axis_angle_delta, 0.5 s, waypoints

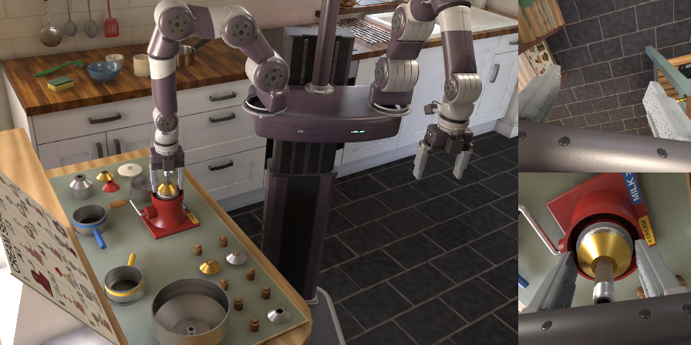R 112 -473 140, 0 -1 -100, -18 98 -1, 66. L 404 197 363, 0 0 -100, 0 100 0, 94. Base. Camera 1415 -415 1012, -84 14 -53, 12 99 6

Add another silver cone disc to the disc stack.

right position: 0.1 0.2 6.0; rotation: -0.99 -0.05 -0.14 0.3; gripper: 7.2
left position: 0.0 0.0 0.0; rotation: -0.36 0.93 0.00 0.1
base: 0.0 0.0 0.0
